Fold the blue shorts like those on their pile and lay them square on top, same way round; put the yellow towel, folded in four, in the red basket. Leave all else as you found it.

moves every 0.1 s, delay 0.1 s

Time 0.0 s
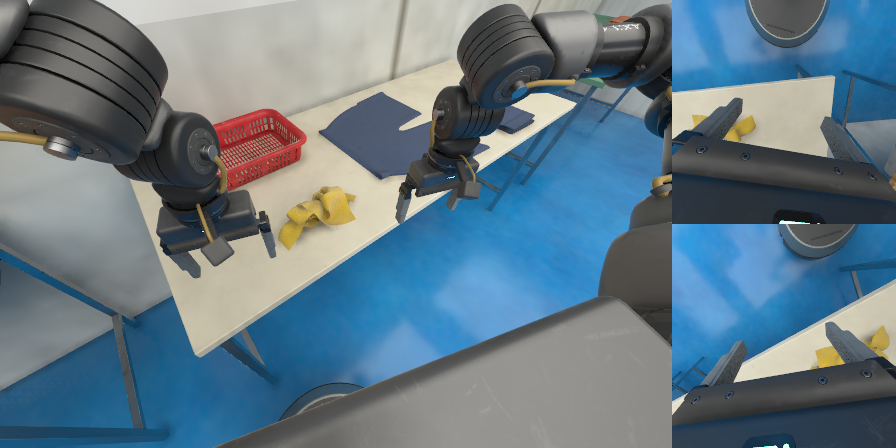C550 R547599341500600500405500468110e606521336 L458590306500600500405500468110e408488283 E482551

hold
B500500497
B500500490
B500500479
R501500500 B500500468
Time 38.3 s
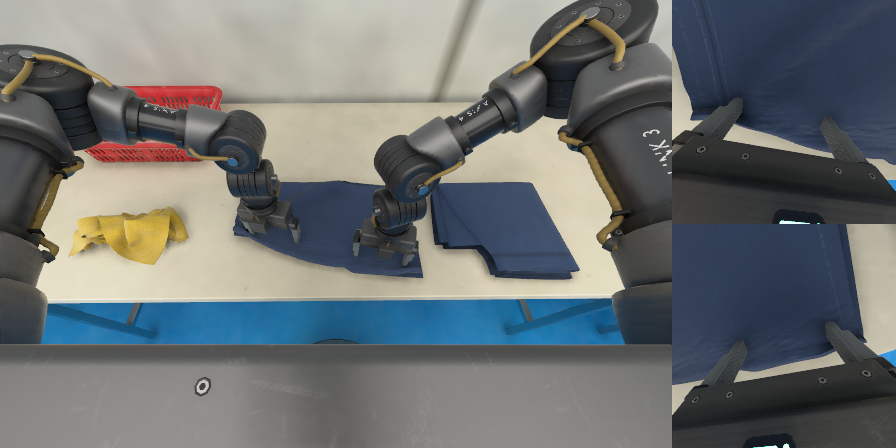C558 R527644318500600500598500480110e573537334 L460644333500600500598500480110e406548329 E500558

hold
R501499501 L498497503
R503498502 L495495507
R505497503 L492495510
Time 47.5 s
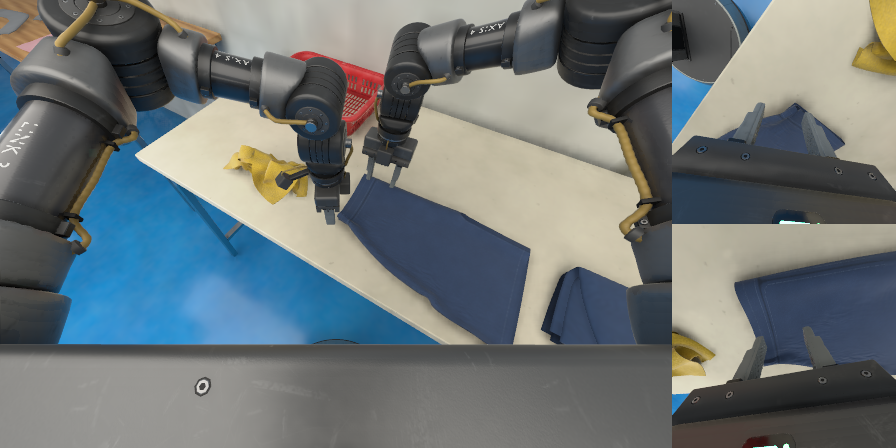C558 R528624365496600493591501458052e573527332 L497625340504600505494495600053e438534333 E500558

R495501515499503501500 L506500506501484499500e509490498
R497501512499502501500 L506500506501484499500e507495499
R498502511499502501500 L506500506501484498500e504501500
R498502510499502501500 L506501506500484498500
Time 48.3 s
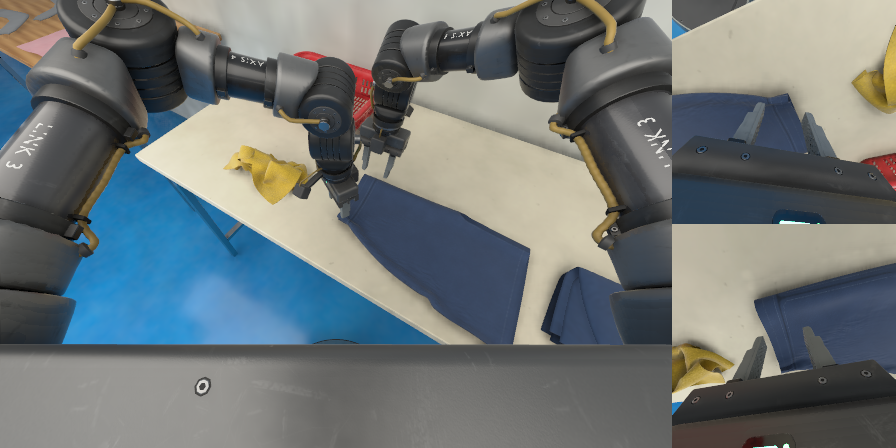C558 R526626374493599489588501452052e564532334 L502626345507599509450495586053e441536333 E500558

R499504507498502501500 L507503506501484497500
R500504507498502501500 L506504507501484497500
R499505507499502500500 L506505506500484497500
R498505506499502500500 L506505506500484497500
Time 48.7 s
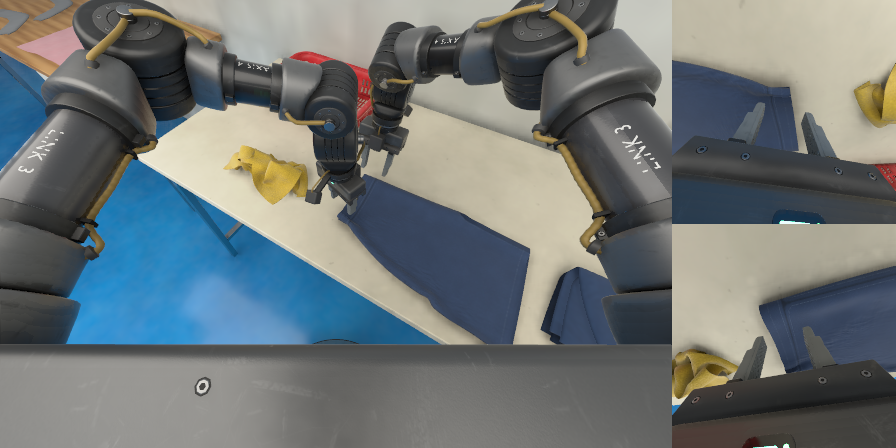C558 R525628377492599487586501450052e560535334 L505628348508599512431497573053e442539333 E500558

R499504505499502500500 L506505506501485498500
R500504504499502501500 L505505506501486498500
R500504503499502501500 L505504505500488498500e503503500
R501503502 L503503504500490498500
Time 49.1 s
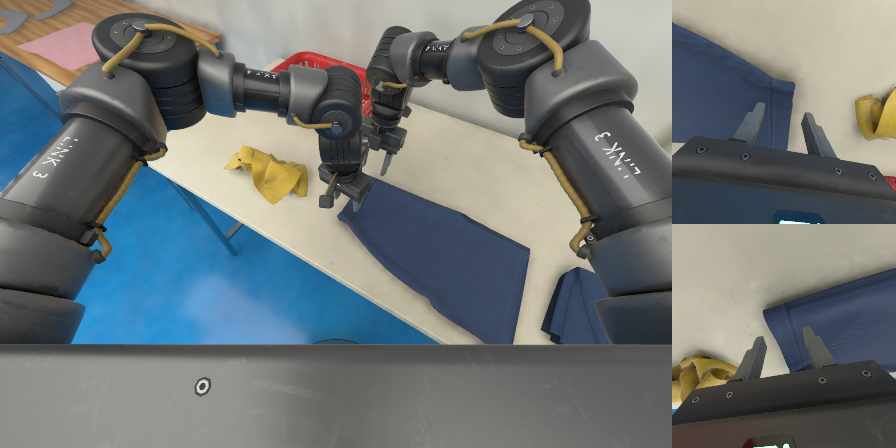C558 R525630379491599486585500447052e558538334 L507630351509599514418499557053e444542333 E500558

R500501501 L502501502
R500500500
hold
hold
hold
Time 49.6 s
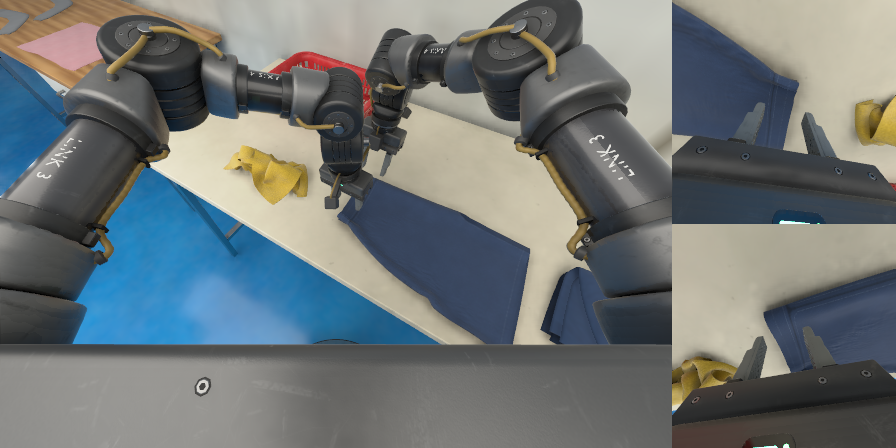C558 R525630379491599486585500447052e557538334 L507630351509599514415500553053e445542333 E500558

hold
R499504501499499499500 L501504501500499499500
R499509501499499498500 L502509502499498498500
R498514501499498497500 L503514502498497498500
R499516502499497496500 L503516502497497497500
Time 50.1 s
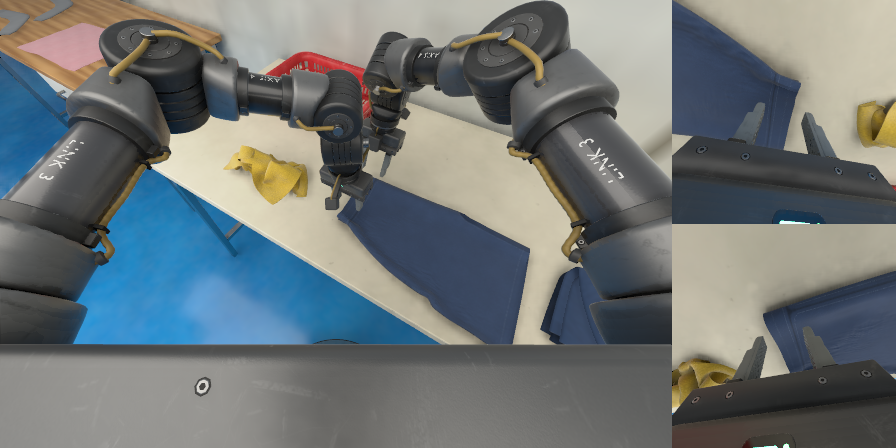C558 R525633380493599485585498448052e553542334 L508633352510599514414502552053e444545334 E500558

R499518501499496496500 L504518502497497497500
R499518501499497496500 L502519501497497497500
R499518500 L501518500
R500518500500499499500 L500517500
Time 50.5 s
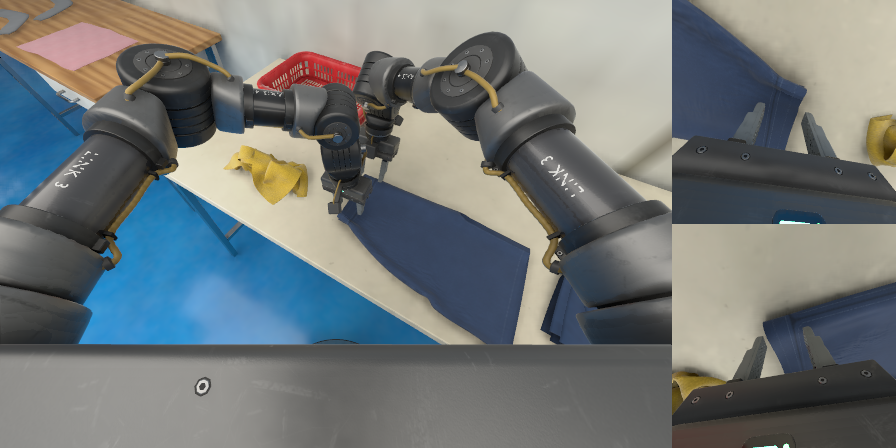C558 R524640380499598483587493452052e544549333 L509640352514599510413507548053e444552333 E500558

R501515500 L500515500
R501512500 L501512500
R500506500 L500506500
hold
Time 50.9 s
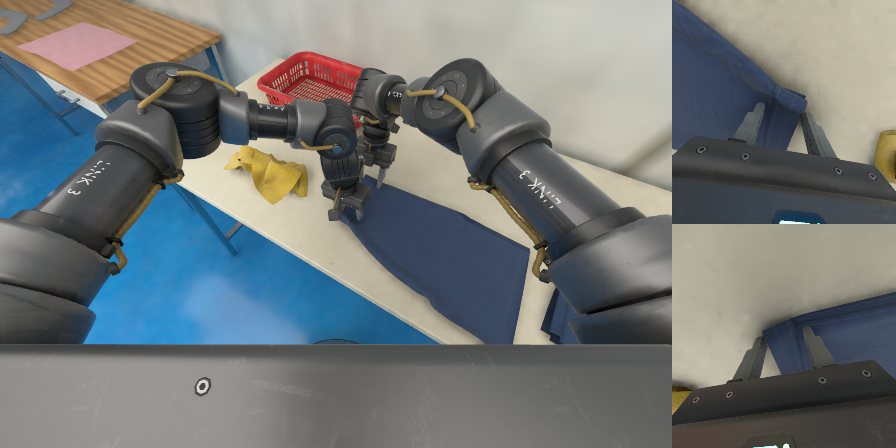C558 R524646380499598483588492452052e543553332 L509646353514599510413508548053e444555333 E500558

R500502500
hold
L500502500500500500500
R501502499499500500490 L501502499500500499485
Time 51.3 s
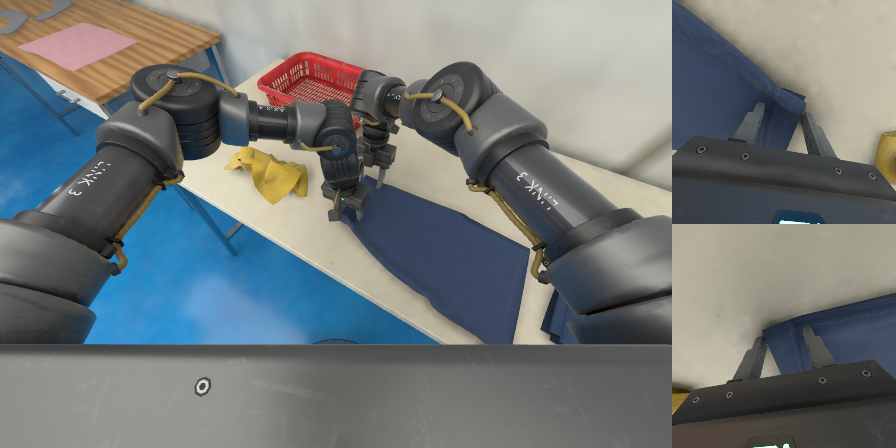C558 R525646380499599483588492452052e543554332 L509646353514598510413508548053e444555334 E500558

R503502498499500499490 L504502498499500499500
R504502498499500499490 L504502497499500499500
R503502499500500499494 L502502499
hold
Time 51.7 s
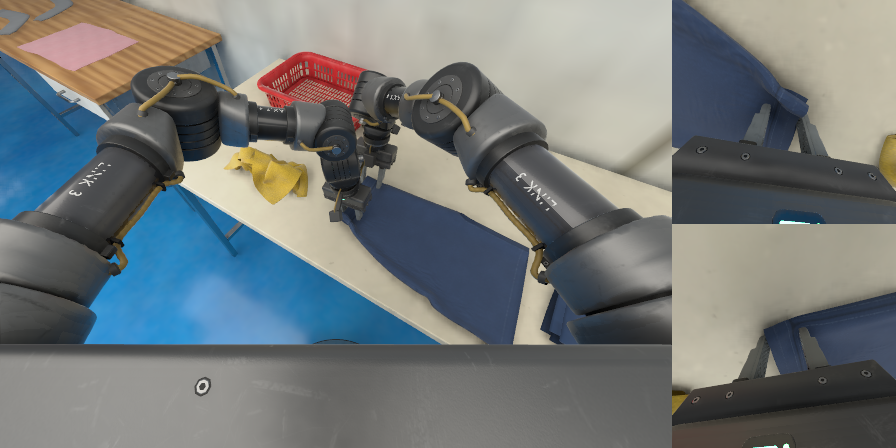C558 R526646380501598482587490452037e543554332 L511646352516598510413510548038e444556333 E500558

R500502500
hold
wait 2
R502502499499500500490e498506499 L503502498499500499490
R504502498498500498490e494507498 L505502497498500498490
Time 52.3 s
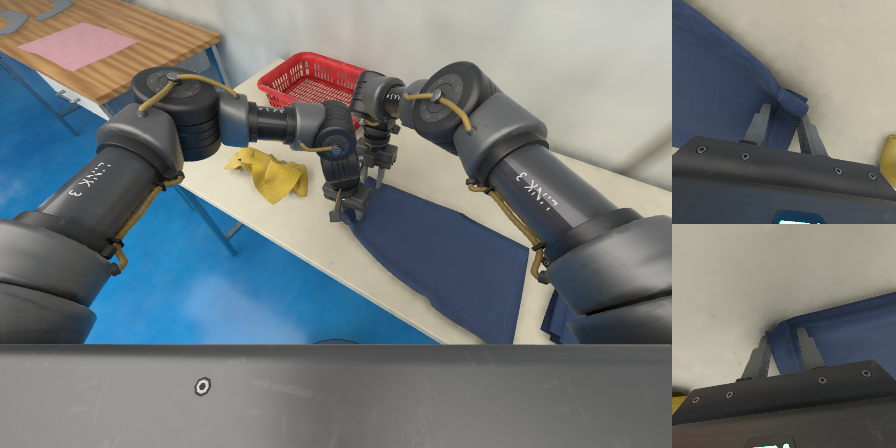C558 R526645380501598482587490452037e543554332 L511646352517598509413510548038e444556334 E500558

R504502498498500498490e495504499 L504502497499500498490e502499499
R502502499499500499492e499501498 L501502499500500500494e502498499
Re500502499 L500502500500500500500
hold
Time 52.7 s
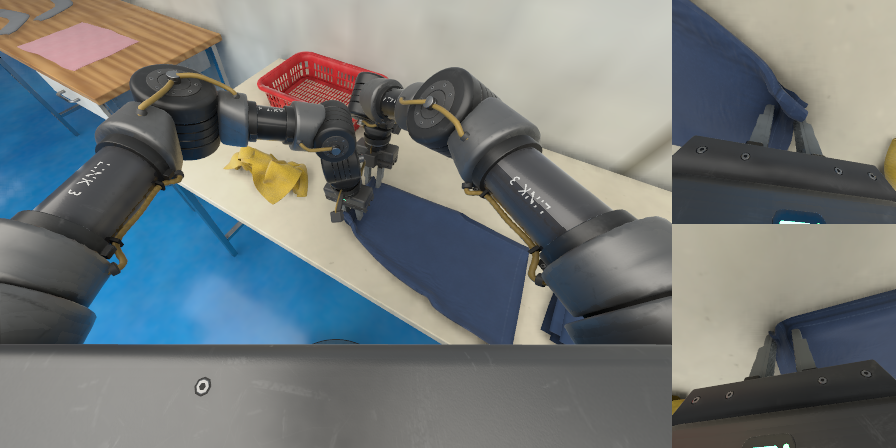C558 R527645379503598480587487452023e541555332 L512645351518598508413512548024e444555334 E500558

hold
hold
R502502499500500501493 L501502499500500501493
R504501498 L503502498
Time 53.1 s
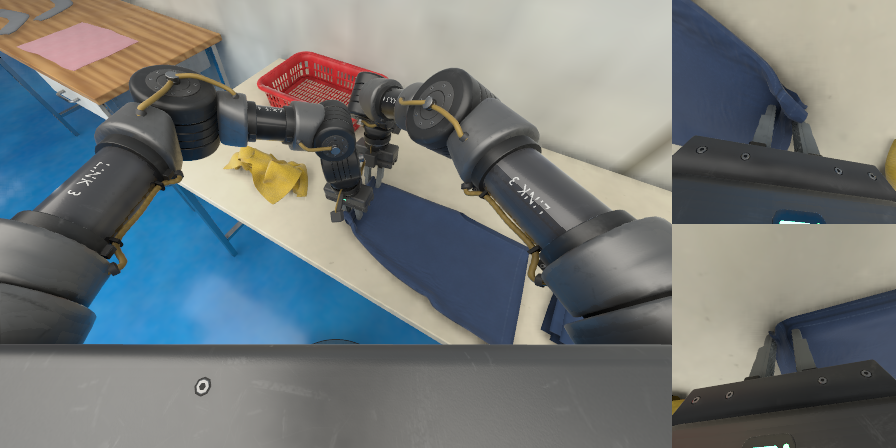C558 R527645379503598480587488452018e542554332 L512645351519598508413513547019e444555334 E500558

R504502499500500500493 L503503498499500501493
hold
R501503500500500500495 L500503499500500500494
hold
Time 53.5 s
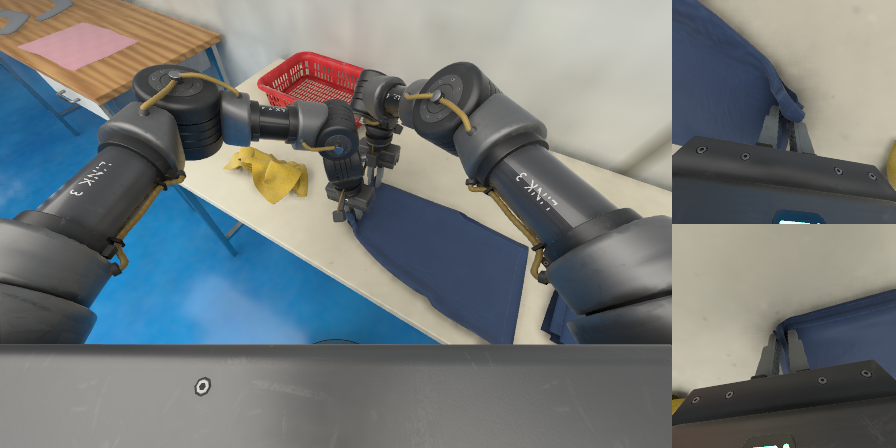C558 R528645379503598481587488452010e543553333 L513644351519598508413512547013e445555334 E500558

hold
R501504500500500500497
R501504500500500500497 L500505499499500501496
R501504500500500500497
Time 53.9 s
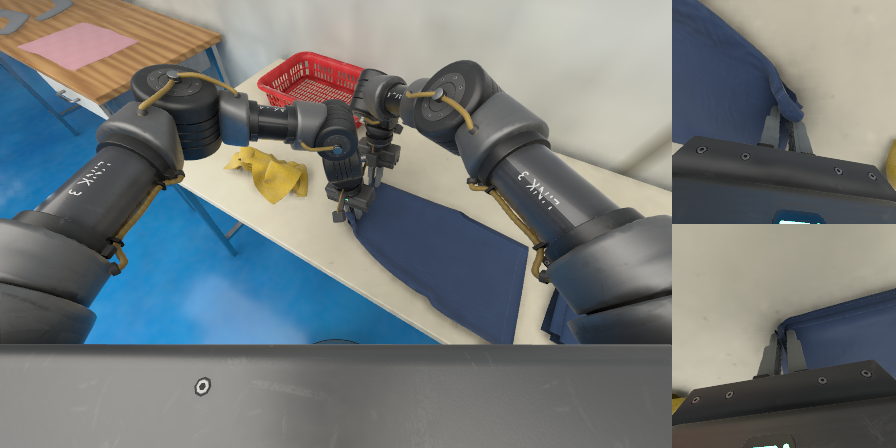C558 R528645379503598481587488452010e544553333 L513644351519598509413513547012e445555334 E500558

L500505499499500501504
hold
R501504500499500500497
hold
hold
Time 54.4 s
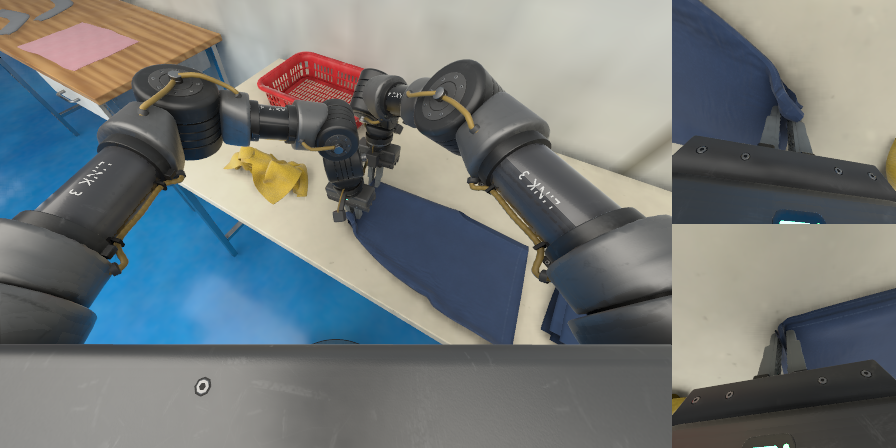C558 R528644379503598480587488452009e543553333 L513644351518598508413512547012e445555334 E500558

hold
hold
R503497499501500501500 L501497498500501502500
R504488498501500503500e522484504 L503488497501501503500
R507477497502500504497e533477506 L505477497502501504504
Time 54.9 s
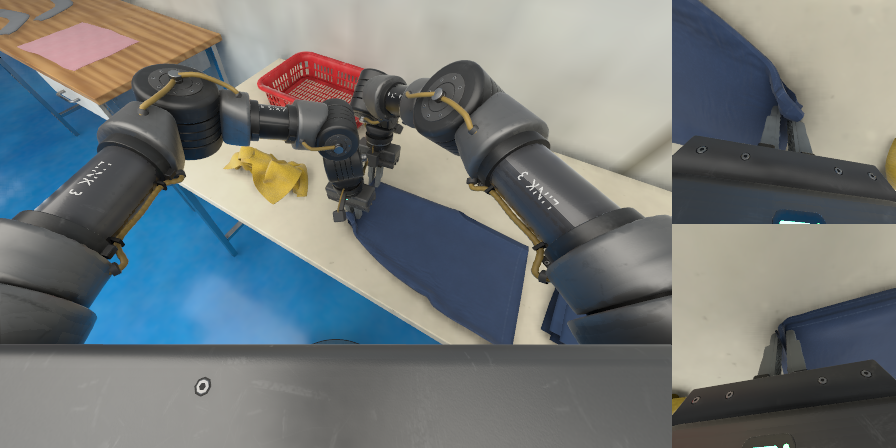C558 R529643378502598481587489452007e548550333 L514643350517598508413511548010e447553333 E500558

R507468495503501505500e542472504 L505468496503501505500
R507462494503502505500e545467503 L505464494503502505504
R508462493503503505500 L506463493503503505500
R509463492503503504500 L506464493502503505500e515468495
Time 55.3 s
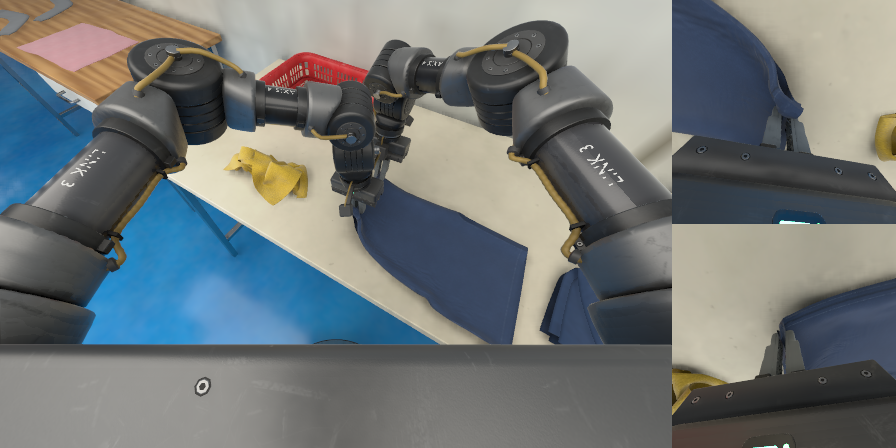C558 R531632376495599485587496450007e564539335 L515631349511599512413504550009e451543333 E500558

R510462493503503504500 L507463494502503505500e517459492
R509464492502503504500 L506465494502503505500e516462491
R509467491502504504500 L506467494502504504500e513468491
R508472492502503504500 L504472494502503503500e511472491
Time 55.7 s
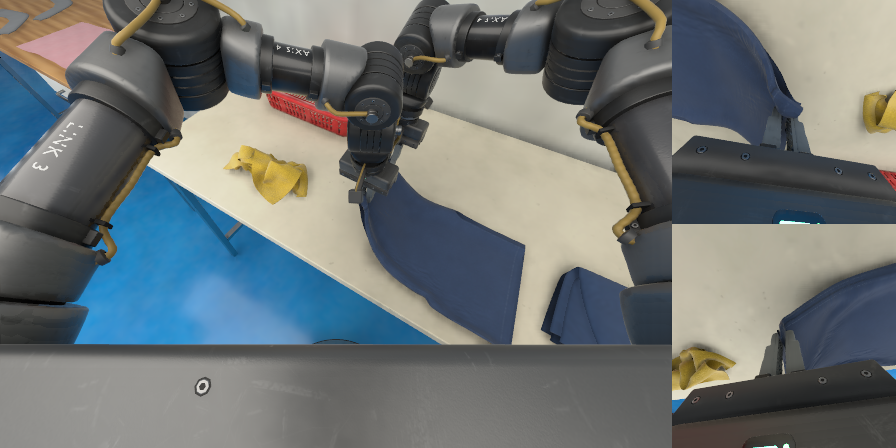C558 R534616373489599489584503446007e579528332 L518616346505599515416497554009e457528329 E500558

R507479494501502503500 L503480496502502503500e510474490
R504488497e510490495 L502489498e506483493
hold
L499499500
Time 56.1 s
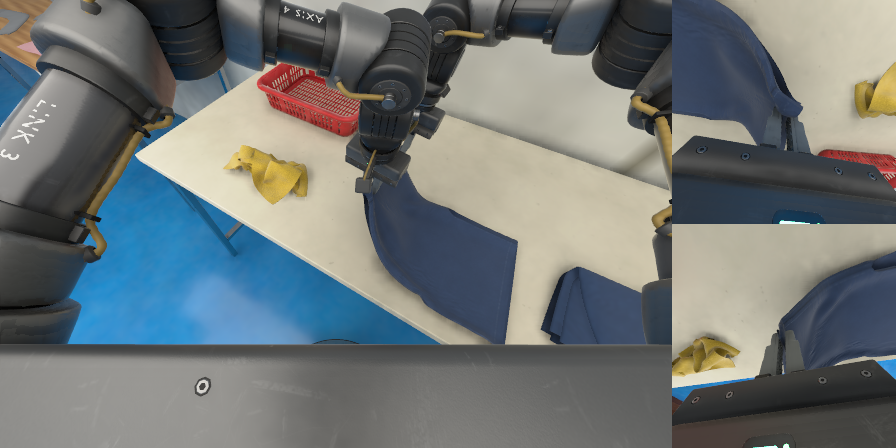C558 R537609371485598491583507444007e585524330 L519609345503599517417493556009e460520327 E500558

hold
R500500500
hold
L500500499
